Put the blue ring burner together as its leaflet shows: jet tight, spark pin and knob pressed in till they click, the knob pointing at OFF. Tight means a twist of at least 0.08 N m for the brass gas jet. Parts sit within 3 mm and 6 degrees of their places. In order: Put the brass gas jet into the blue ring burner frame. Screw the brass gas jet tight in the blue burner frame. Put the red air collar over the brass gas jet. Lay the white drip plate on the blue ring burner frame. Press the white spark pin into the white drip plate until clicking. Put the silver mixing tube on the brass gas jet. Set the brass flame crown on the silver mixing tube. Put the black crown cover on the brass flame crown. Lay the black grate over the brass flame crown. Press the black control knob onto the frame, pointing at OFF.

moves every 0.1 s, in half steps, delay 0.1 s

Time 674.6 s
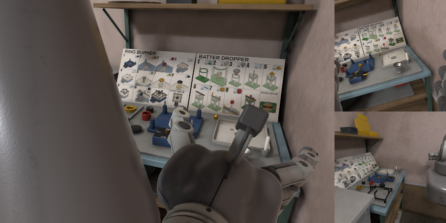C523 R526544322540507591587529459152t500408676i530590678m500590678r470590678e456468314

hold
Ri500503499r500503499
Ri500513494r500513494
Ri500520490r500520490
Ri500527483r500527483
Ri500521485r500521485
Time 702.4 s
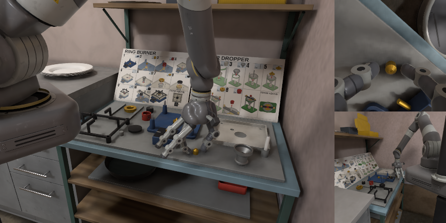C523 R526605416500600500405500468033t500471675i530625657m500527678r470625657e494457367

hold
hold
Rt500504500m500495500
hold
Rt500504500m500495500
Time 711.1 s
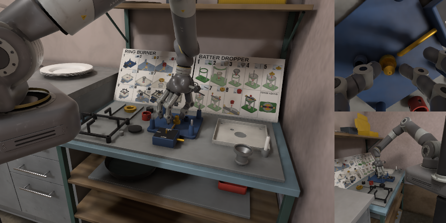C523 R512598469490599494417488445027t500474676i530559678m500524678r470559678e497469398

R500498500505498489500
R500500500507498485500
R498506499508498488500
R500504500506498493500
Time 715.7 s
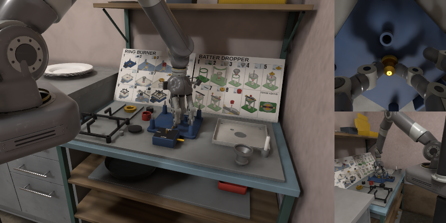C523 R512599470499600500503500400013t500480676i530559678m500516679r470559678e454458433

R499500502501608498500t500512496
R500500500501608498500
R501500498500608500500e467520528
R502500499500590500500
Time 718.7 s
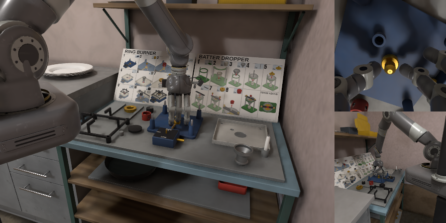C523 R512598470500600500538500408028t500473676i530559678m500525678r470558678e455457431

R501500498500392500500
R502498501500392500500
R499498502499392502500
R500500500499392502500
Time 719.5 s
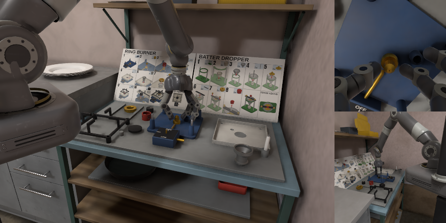C523 R512598470501600500588499548028t500473676i530559678m500525678r470558678e470455419

R500500500499390502500
R500500500500390500500
R501500498500392500500
R501500498500392500500
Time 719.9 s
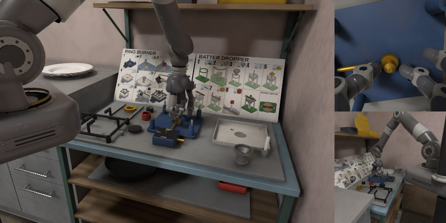C523 R512598470500600500522500598028t500473676i530559678m500525678r470558678e477456413

R500500500500390500500
R500500500499390502500e535512469
R500500500499392502500
R500500500500392500500
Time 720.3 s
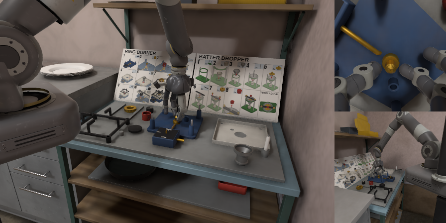C523 R512598470500600500450500586028t500473676i530559678m500525678r470558678e484458406

R500500500500392500500
R498502499500394500500
R500500500500396500500
R500500500500396500500
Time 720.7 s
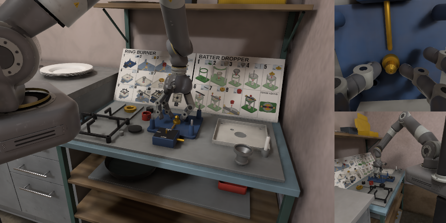C523 R512598470500600500402500521028t500473676i530559678m500525678r470558678e489461401

R500504500500398500500
R500506500500414500500
R500506500500434500500
R500504500500462500500
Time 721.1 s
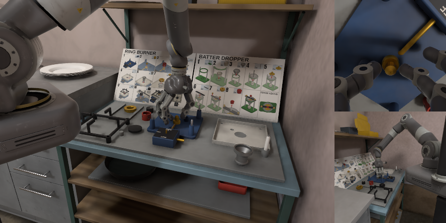C523 R512599470500600500412500453028t500473676i530559678m500525678r470558678e493464398

R500502500500488500500
hold
hold
Rt500508500m500494500
Rm500491499
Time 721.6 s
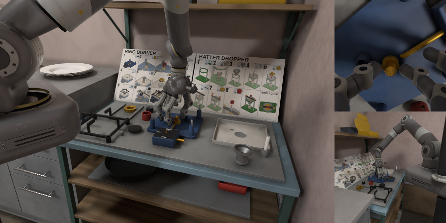C523 R512599470500600500418500443025t500475676i530559678m500523678r470558678e494465398

Rm500490499
Rm500490498
Rt500503499m500490498
Rt500504498m500490497
Rt500505497m500490497
Rt500507497
Rt500508497
Rt500509497
hold
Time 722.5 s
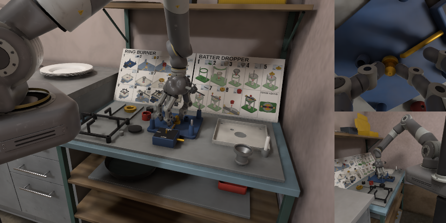C523 R512599470500600500417500444013t500481676i530559678m500517679r470558678e494465398

hold
R500500500500524500500
R500500500500550500500
R500500500501576498500
R500500500501594498500e483486514
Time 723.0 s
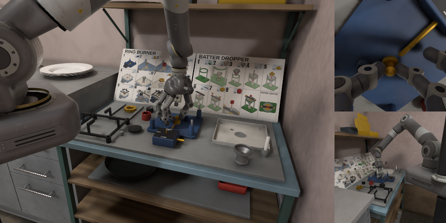C523 R512599470500600500403500476013t500481676i530559678m500518679r470558678e492463400

R502500501501602498500
R502500501500606500500
R502500501500606500500
R502500501501608498500t500500501
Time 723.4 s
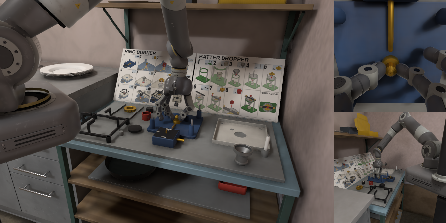C523 R512599470499600500421499561014t500481676i530559678m500518679r470558678e488461404

R502500501501610498500
R502500501500610500500
R502500499500610500500t500502499
R502500499498610499500t500505498
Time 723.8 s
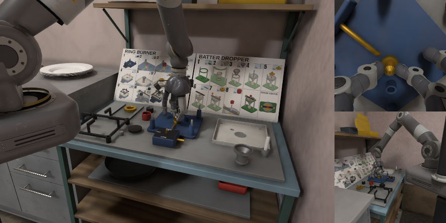C523 R512599470500600501494499600014t500479677i530559678m500516679r470558678e481458410

R501500498498610499500t500506497
R501500498500610500500t500508496
R501500496500610500500t500509495
R501500498498610499500t500510495
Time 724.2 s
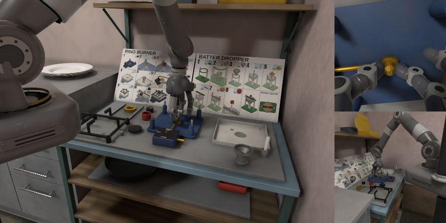C523 R512599470500600501571500570014t500480676i530559678m500517679r470559678e474456416

R501500498498610499500t500512495
R501498498500610500500t500512495
R501498498500610500500t500513496
R502498501500610500500t500514496
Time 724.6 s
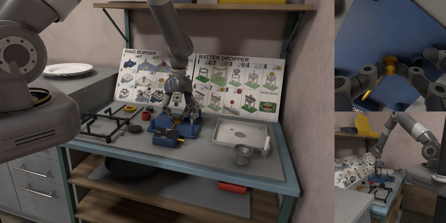C523 R512600470500600500600500492013t500481676i530559678m500517679r470559678e467456422

R502500501499610502500t500515496
R502500499499610502500t500515496
R502500499500608500500e472506525
R502500499500608500500
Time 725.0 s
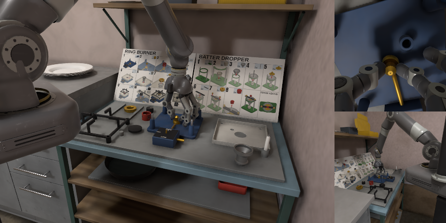C523 R511599470500600500569500427013t500482677i530559678m500518679r470559678e460457428

R503500497500610500500t500513494
R503500497500610500500t500512494
R501500496500610500500t500511493
R501500496499610502500t500509493
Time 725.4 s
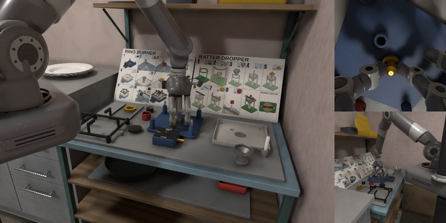C523 R512600470500600500480500402013t500482676i530559678m500518679r470559678e452459435

R501500496499610502500t500509493
R501500498500608500500t500509494
R499500498501590498500t500509496
R498500499500566500500t500508499e479512515
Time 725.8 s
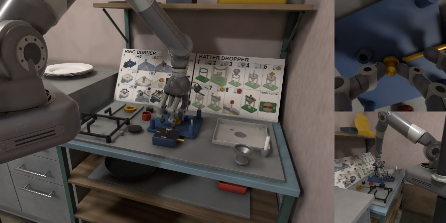C523 R512599470500600500423500436014t500482674i530559678m500519679r470559678e444464442

R498500499500538500500t500508501
Rt500510501
R498502501500502500500t500509501
R498504499500500500500t500507500
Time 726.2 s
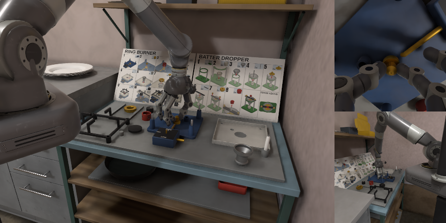C523 R512599470500600500413500451013t500482678i530559678m500519680r470559678e443465443

Rt500497500m500505500
Rt500491498m500508500
R498502499t500494496m500508500
Rt500493496m500504500
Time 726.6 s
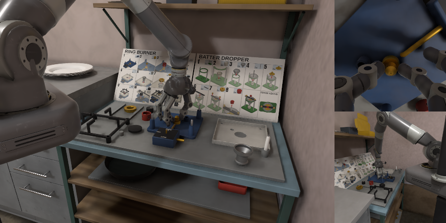C523 R512600470500600500413500451025t500477676i530559678m500525679r470559678e442465443

Rt500493499m500500499
Rt500496501m500498499
Rt500499501
Rt500500502
Rt500501502
Rt500501503
Rt500500502
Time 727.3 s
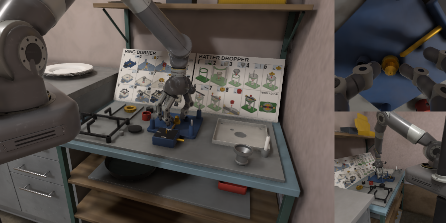C523 R512599470500600500413500451027t500474677i530559678m500525679r470559678e442465443

Rt500499501
Rt500497499
Rt500496497
R500496500500482500500t500495496
R500492500500456500500t500495496
R500492500500428500500t500498499
